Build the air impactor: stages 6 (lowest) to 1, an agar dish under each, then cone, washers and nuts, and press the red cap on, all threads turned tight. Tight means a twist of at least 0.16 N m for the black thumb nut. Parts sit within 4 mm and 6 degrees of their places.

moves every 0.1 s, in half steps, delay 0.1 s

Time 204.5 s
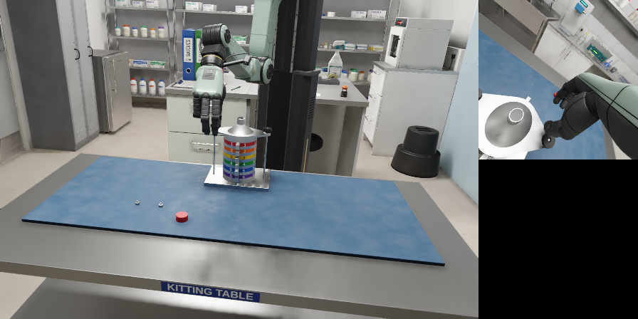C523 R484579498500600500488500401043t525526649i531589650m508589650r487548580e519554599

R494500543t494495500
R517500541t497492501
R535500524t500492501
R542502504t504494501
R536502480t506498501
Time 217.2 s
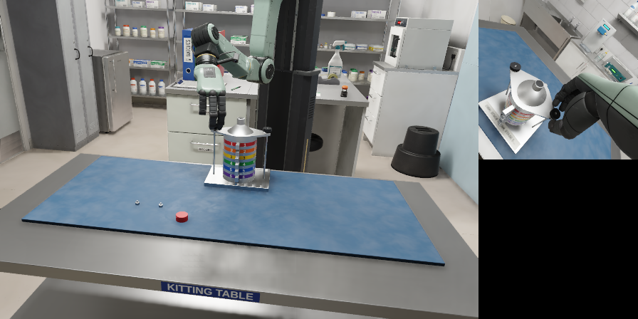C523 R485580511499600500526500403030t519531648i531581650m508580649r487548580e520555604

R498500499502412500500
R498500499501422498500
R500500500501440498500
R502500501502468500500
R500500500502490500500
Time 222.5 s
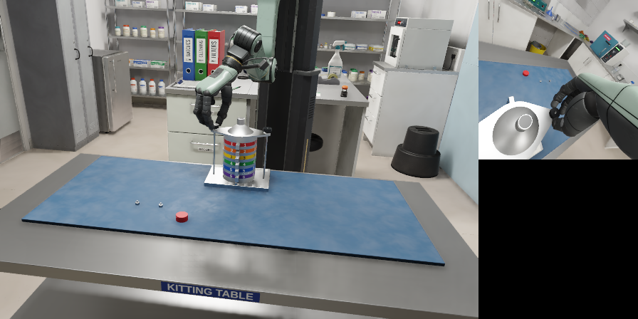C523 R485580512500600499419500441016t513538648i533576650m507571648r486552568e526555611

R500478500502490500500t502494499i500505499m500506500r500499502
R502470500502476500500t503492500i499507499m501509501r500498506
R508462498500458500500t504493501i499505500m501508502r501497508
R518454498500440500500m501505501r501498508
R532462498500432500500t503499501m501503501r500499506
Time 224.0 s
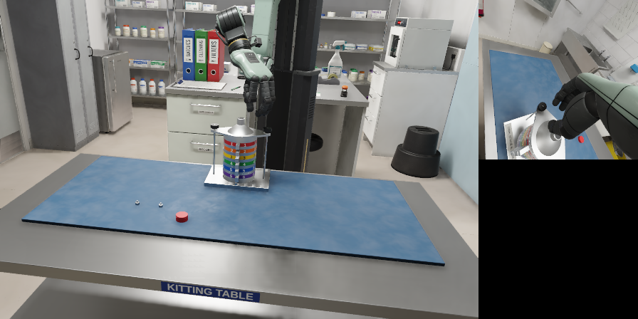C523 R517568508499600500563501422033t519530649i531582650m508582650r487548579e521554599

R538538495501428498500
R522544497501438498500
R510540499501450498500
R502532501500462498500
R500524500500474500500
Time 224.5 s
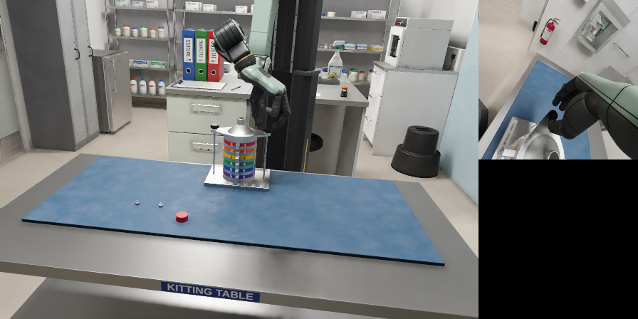C523 R524577507500600500595500470033t519530649i531582650m508582650r487548579e518552588

R500514500500486500500
R500504500500494500500
hold
hold
R500502500i499499500m500499500
Rt500504500i499496500m500496500
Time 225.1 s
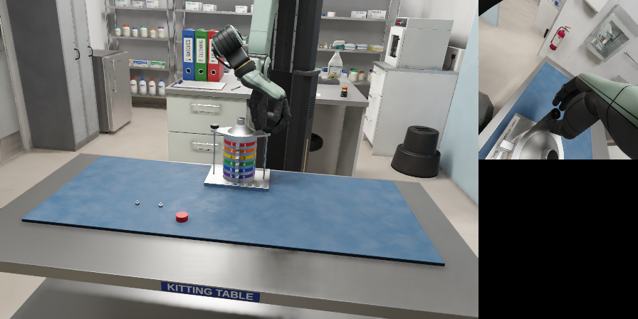C523 R524580507500600500598500480033t519530649i531582650m508582650r487548579e517551585

R500502498t500505500i500495500m500495500
R500502498i500495500m500495500
R500502500t500504500i500495500m500495500
R500502500500504500500t500504500i500495500m500495500
R500502500500520500500i500495500m500495500
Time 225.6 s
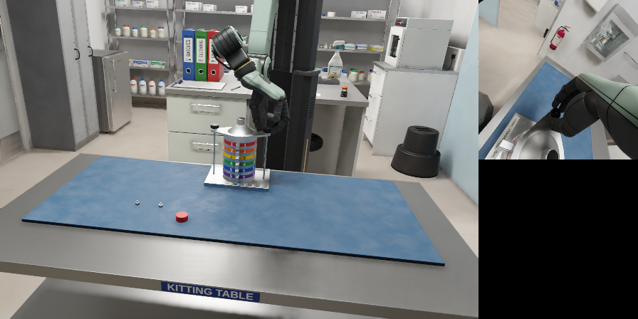C523 R524581506500600500598500479022t519535649i531576650m508576650r487548579e517551585

R499500502500538500500t500499500i500499500m500499500
R499500502500562500500t501513496i499494498m499494497r500500499
R499502502500580500500t504526491i498487495m499488494r500500496
R499500502500584500500t505536485i497482493m499483491
R500500502498580500500t506534486m499484492r500500496
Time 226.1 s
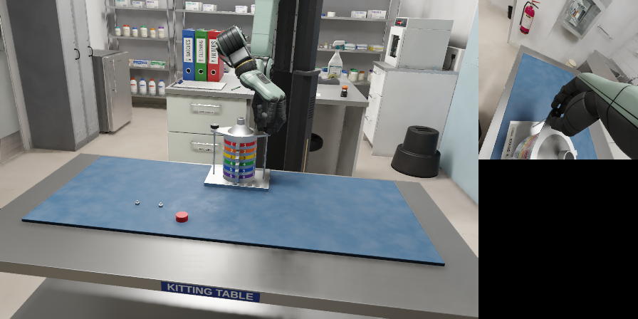C523 R524581507500600501579500439016t518538648i531574650m508573649r487548578e521554597

R500500502498576500500i496482493m499483492r500500497
R500498502499570502500t507533487r500500497
R500498500499566502500m500484493r500500497
R500498500498564500500i496481493r500501497
R500498500500562500500t507529489i497483494m500487494r500501497
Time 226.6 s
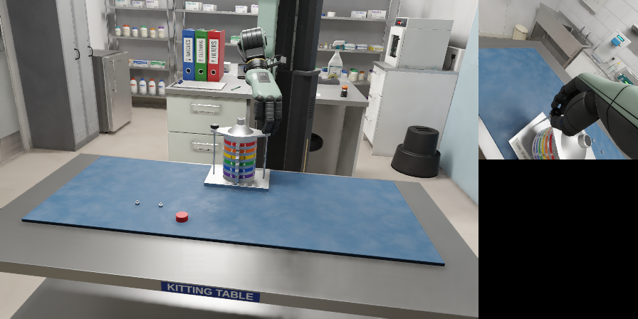C523 R524581507500600500520500402014t518539648i531574650m507572649r487548573e526555614

R500500500500562500500t506523492i497486496m500489496r500501497
R500500500500562500500t506526490i497484494m500488494
R502500500500562502500t505523492i497486495m500490496r500501498
R502500500500564502500t505527490i497484494m500488494r499502499
R500500500500568500500t505525491m500489495
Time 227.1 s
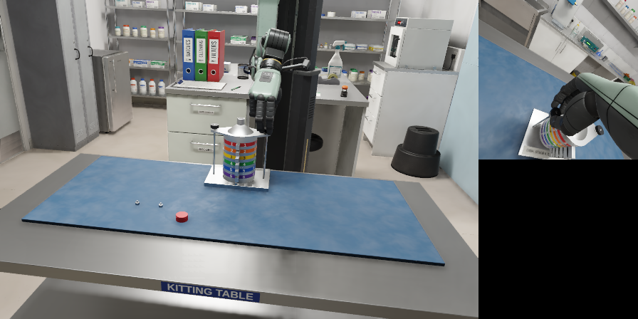C523 R524581507500600500461500408015t519539648i532574650m508572649r487550568e526555616

R500500500500572500500t506529489i496483494m499487494r500501499
R502500500502576500500t506532487i496482493m499486493
R502500500502580500500t506534486i496481493m499485493
R500498500502568501500t506530488i496482493m500486494
R500498500502550501500t507533486i496481492m499485493
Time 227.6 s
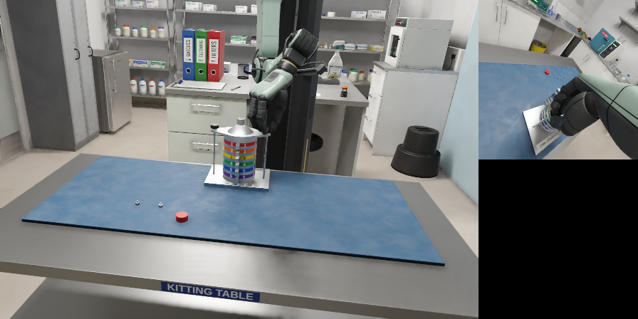C523 R525581507500600499411500455014t519539648i532574650m508572649r487552567e529555603

R500498500502530500500
hold
hold
hold
hold
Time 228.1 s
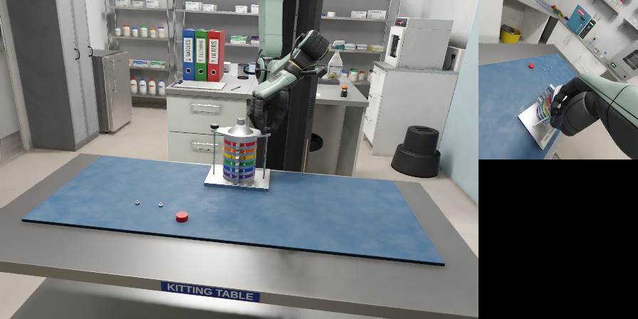C523 R525581507500600500403500478014t519539648i532573650m507571649r487552567e531554595

Rt504519494i497489497m501492497
Rt500502500i500499500m500499500
R498496500t499500500i500501500m500501500
R500496500t499500500
R500496502t500500499i500501499m500501499
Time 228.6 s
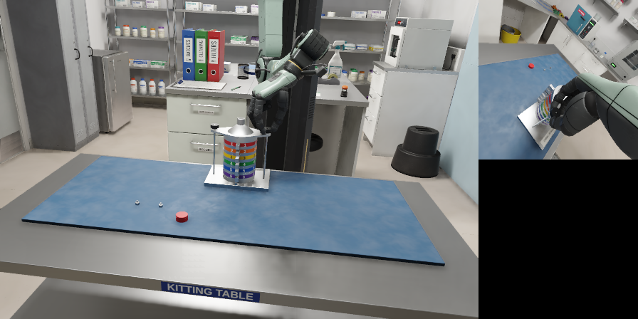C523 R525581507500600500403500478017t519537649i532575650m507572650r487552567e531554595

R500496500500496500500t500500499
R500498500500478500500t500496499i500504499m499504499
R500498500500458500500t501494500i499506500m500508500r500498505
R500498500500438500500i499504501m501509501r500498506
R500500500500422500500t501498501m502504501r500500508
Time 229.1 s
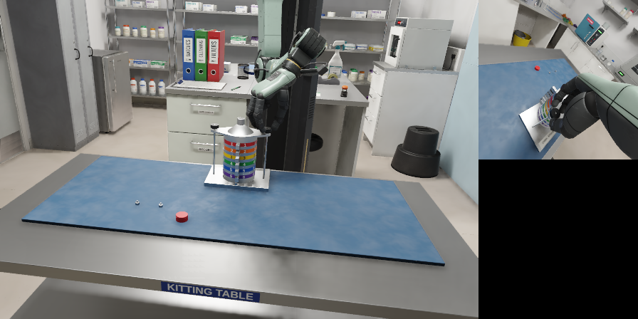C523 R525580507500600501408500462025t519534648i532579649m506577649r487551568e530554599

R499500502498420499500r500499507
R499500502498428499500i499500500r500499506
R499500502498432500500
R500500500500434500500r500499502
R500502500500436498500
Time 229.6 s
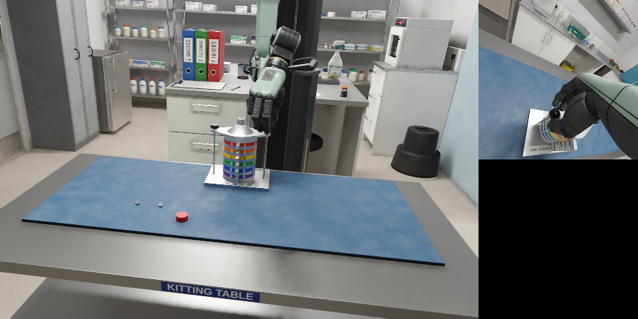C523 R524580507499600500455500411030t519531649i531581650m508581650r487549579e526555615

R498502500500438498500r500500501
R498500500500438498500
R498500500500438498500
R498500500500438500500
R500500498500436500500
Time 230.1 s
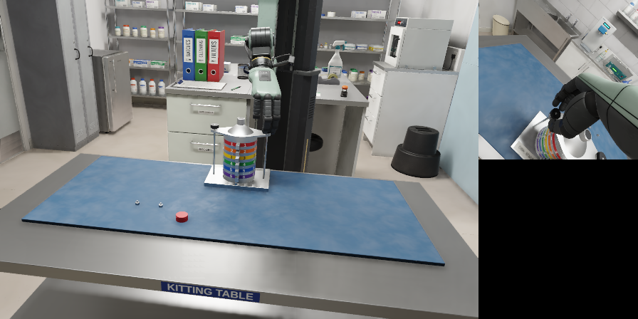C523 R524580507500600500514500401030t520531649i531581650m508581650r487548580e526555615

R500500498500432500500
R498500499500428500500
R498500500502422500500
R498500500502414500500
R498500499502418500500
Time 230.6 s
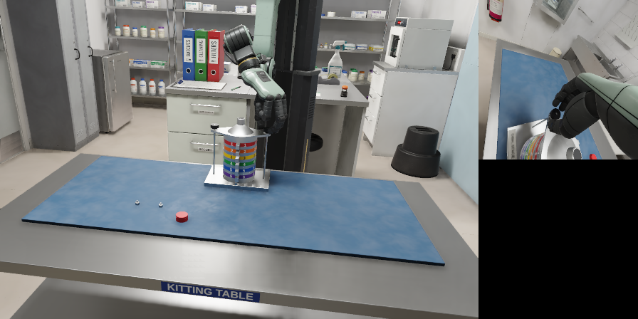C523 R524580507499600499573500432030t520531649i531581650m508581650r487548580e522554600

R500500498502432500500
R500500500502452500500
R500500500502476500500
hold
R500500502
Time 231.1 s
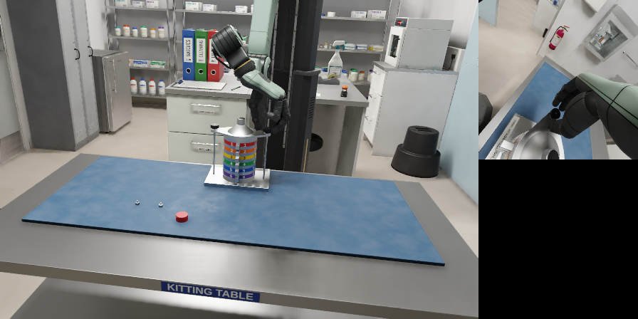C523 R524580507500600499598500480030t520531649i531581650m508581650r487548580e517551585

hold
Rt500503500i500497500m500497500
R500502498t500505500i500494500m500495500
R500502498t500505500
R500502498t500504500i500494500m500495500
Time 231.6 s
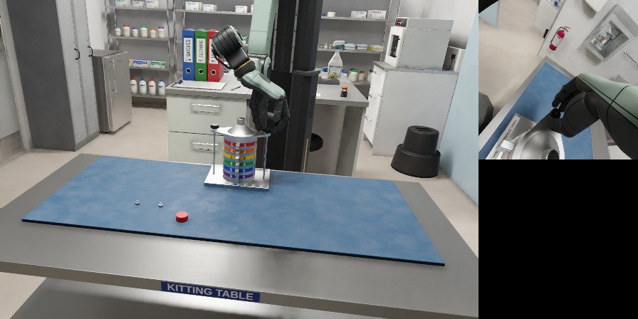C523 R524580507500600500598500479023t520535649i531577650m508577650r487548580e517551585

R500502500t500504500i500494500m500495500
R500502500t500499500i500499500m500495500
R500504500500508502500t501510497i499494498m500496498r500500499
R498504500500524502500t502524491i498488495m499491495r500500496
R499502502500546500500t504536485i497482493m499485492
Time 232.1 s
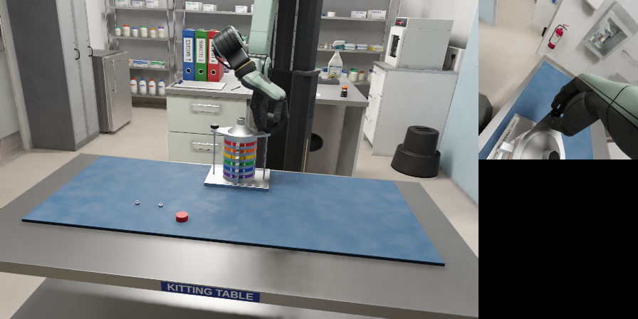C523 R524581506500600500597500475018t519537649i531573650m508574650r487549579e518551586

R499500502500568500500r500500496
R500500500500582500500t507534486i496482493m499485493r500500497
R500500500498584500500t508530489i497484494m499486494r500500497
R500500500498580500500t509533486i496482493m500485493r500500497
R500500500498574500500t508526490i497485495m500488495r500501497
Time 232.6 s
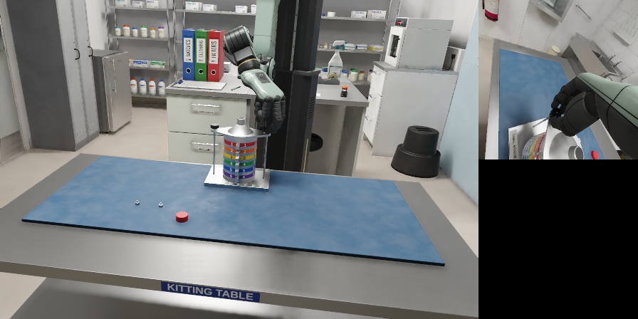C523 R524581507500600501559500419014t517540648i532573650m507573649r487549574e523555603

R500500500499570502500t508525491i497486495m500489495r500501497
R498500500500566502500t507523492i497487495m500490496r500501497
R500500500500564500500i497486495m500490496r500501497
R500500500498562500500t507525491i496485495m500489495
R499500502498562500500t508529489i496484494m499487494r500501498
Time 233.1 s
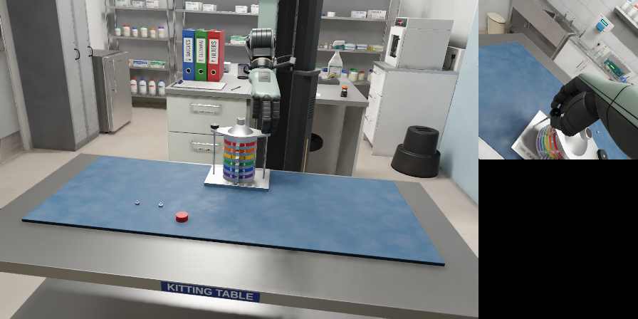C523 R524581507500600500498500400015t518539648i532573650m508574649r487550569e526555616

R498500500500562500500t508531488i496483494m499486494r500502499
R498500500500562502500t508533486i496481493m499484493
R498500500500558502500
R496500501502550500500t509533486
R497500503502532500500
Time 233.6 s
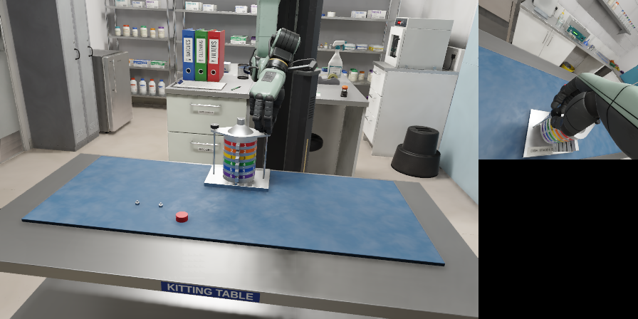C523 R525581507500600499446499416014t516540648i532572650m507574649r487552567e526555615

R497500503
hold
Rt513534486i496482493m500484492
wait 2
R497500503502502500500
R497500503502508500500
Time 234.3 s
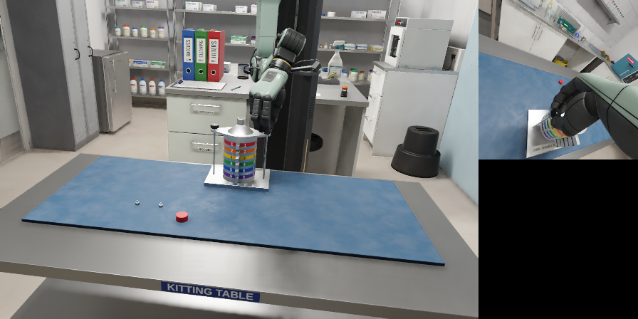C523 R525581507500600499438499421014t516539648i532572650m508574649r487552567e526555613

R499500502502516500500
R499500502502520500500t514534485
R499500502500518500500
R497500503500512500500
hold
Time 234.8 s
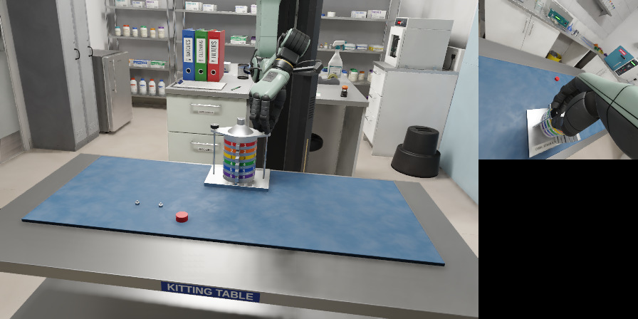C523 R525581507500600499429499429014t515540648i532572650m509574649r487552567e527555610

Rt516534486i495480492
hold
hold
R499500502t517534485
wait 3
Rt518534485
hold
hold
Rt510518495i498489497m499492497
R499498502t499500500i500499500m500499500
R499498502502502500500t499500500i500501500m500501500
R498496500t499500500
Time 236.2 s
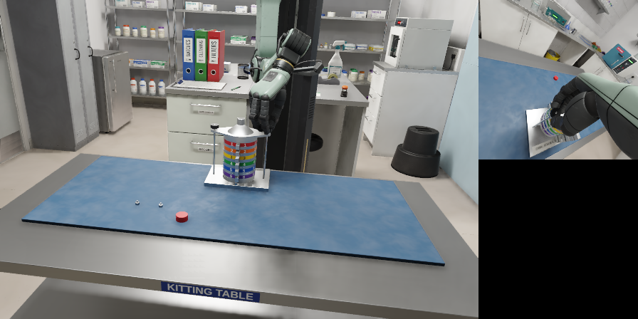C523 R524580507500600499428499431016t517539648i532573650m508574649r487552567e527555610

R499490502t500500499i499501499m500500499
R500480502t500500499m500501499
R500466502t501495499i499504499m500505500r500500501
R500456500t502493501i499506500m500507501r500498505
R500460498t503495501m500505501r500499506
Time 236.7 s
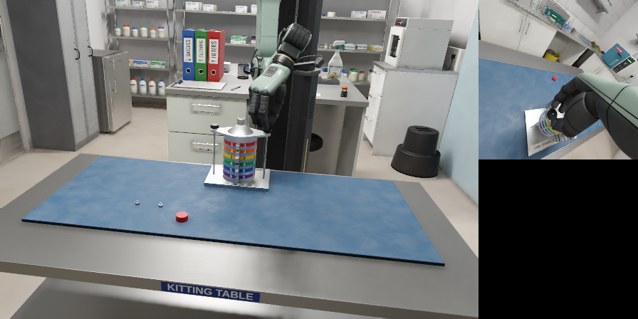C523 R524576507500600500428500431020t516537647i531576650m508576649r487552568e527555608

R500472498i500502500m500502501r500499506
R500486500r500499506
Rr500498505
Rr500498504
Rr500499503
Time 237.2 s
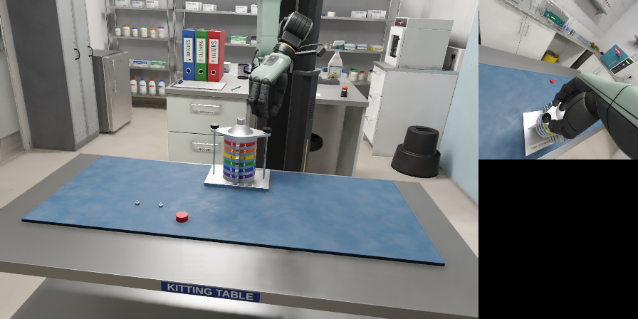C523 R524569507500600500428500431030t519532648i531581650m508581650r487550577e528555604

R499500496t501498500i500502500m500502500
R488502486t501495500i500505500m500505500
R473506474
R455510454500498500500
R441514437500496500500
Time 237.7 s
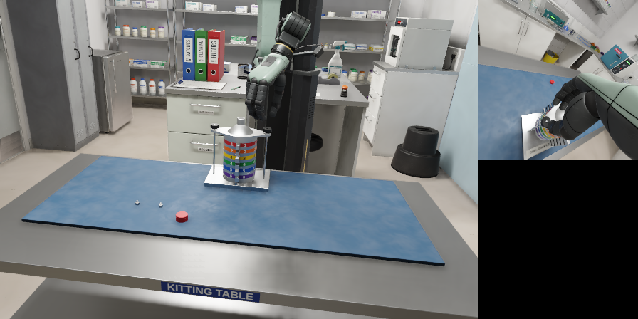C523 R521570504500600500427500431038t520528648i531585650m508585650r487549580e528555602

R432516428
R429516425498496500500
R427514424
R427514424499496502500
R428516425499496502500
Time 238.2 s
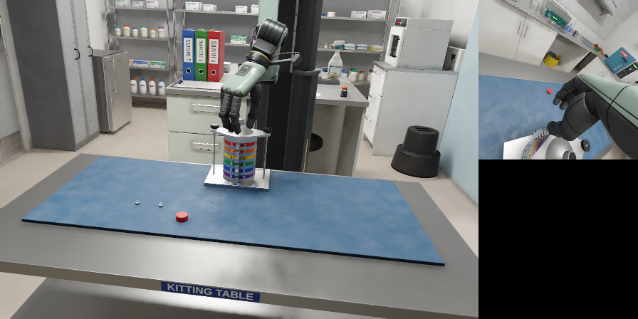C523 R503574485501600501430501429040t520527648i531586650m508586650r487549580e525552588

R428518426498496500500
R429520423498496500500
R429524425498496500500
R433536430496496501500
R440550435496496501500
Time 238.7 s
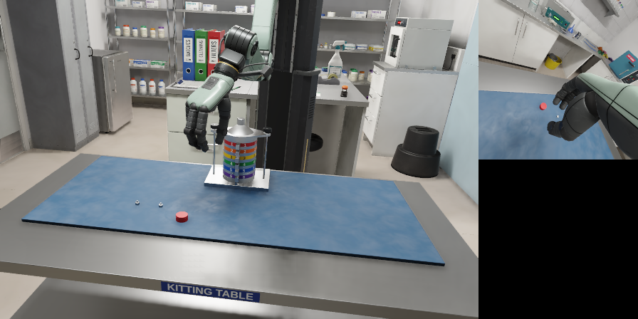C523 R483580464501600502433502426040t520527648i531586650m508586650r487549580e517545570

R449566447499496502500
R460578456499496502500
R474588470496496501500
R483588482
R492570492496498501500
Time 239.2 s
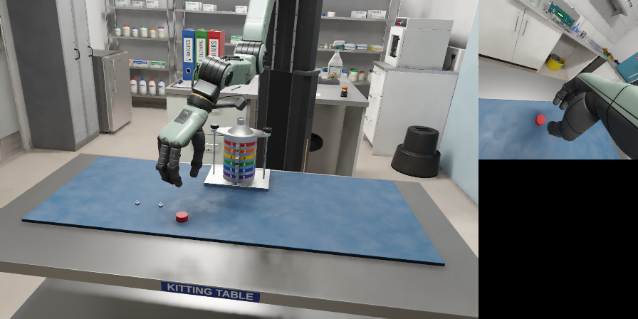C523 R470599450500600501436501423040t520527648i531586650m508586650r487549580e510538558

R500546498
R502524500
hold
hold
hold
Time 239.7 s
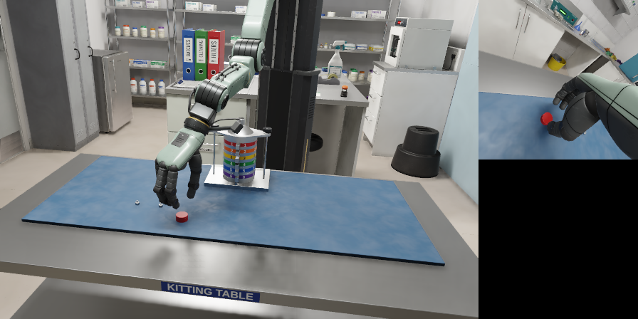C523 R469610449500600500437500423040t520527648i531586650m508586650r487549580e509536556

R500514502
R500528502
R502540500
R502542500
R500536502
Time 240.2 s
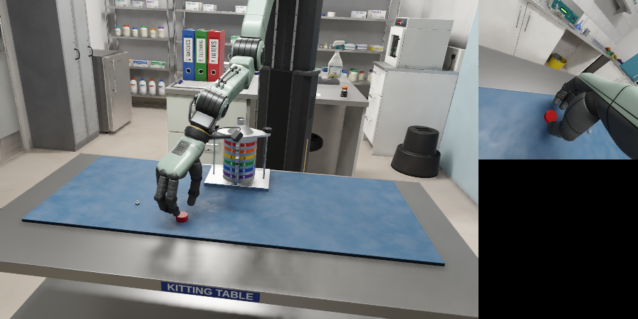C523 R470617449500600500437500423040t520527648i531586650m508586650r487549580e509535555

R500524500
R500512500
hold
hold
Rt500501500i500499500m500498500
Rt500505500i500496500m500495500
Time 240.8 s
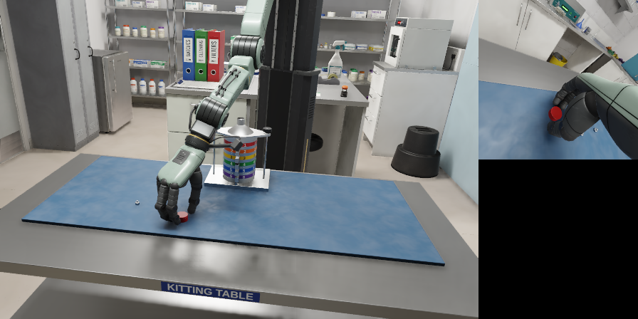C523 R470622449500600500437500423040t520527648i531586650m508586650r487549580e508534553

Rm500495500
Ri500496500m500495500
Rt500503500i500496500m500495500
Rt500503500i500496500m500495500
Ri500496500m500495500
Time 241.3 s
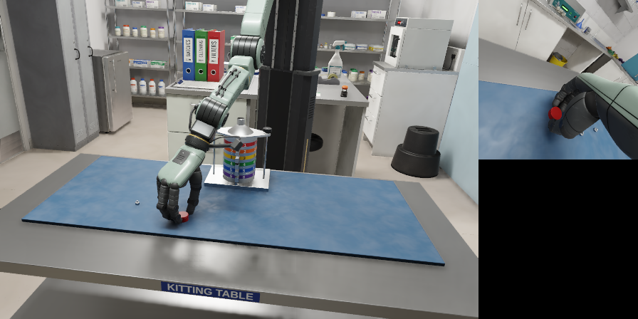C523 R470622449500600500437500423028t520532648i531580650m508578650r487549580e508534553

Rt500503500i500496500m500494499
Rt500499500i500496500m500500499
Ri500496500
Rt500505499i499499500m500497499
Rt501513498i499497499m500493499r500500497
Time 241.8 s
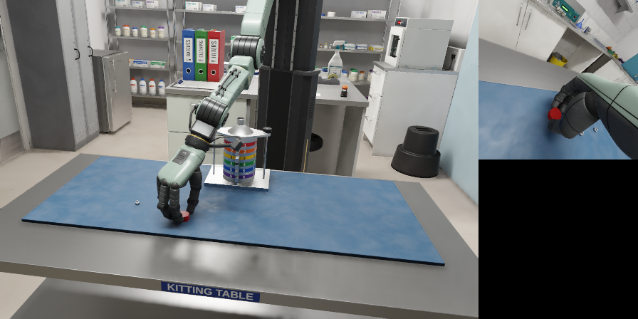C523 R470622449500600500437500423025t520531649i531575650m508576649r487549580e508534553

Rr500500496
Rt501513497i499495498m499494498
Rt501513496m499493497r500500496
hold
Rr500500497
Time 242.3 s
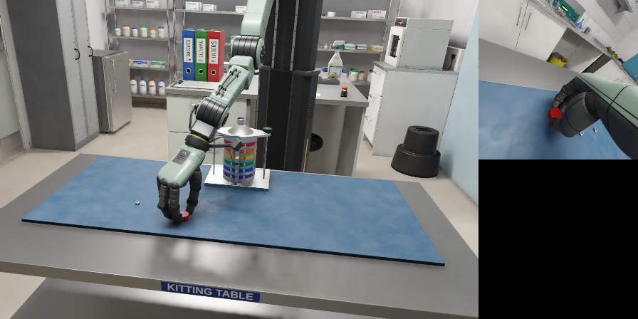C523 R470622449500600500437500423021t520534648i531576650m508574650r487549575e508534553

R500498500t500512497r500501497
R500486500
R500468500500498500500r500501497
R503446503500494500500
R504430509500492500500r500501497
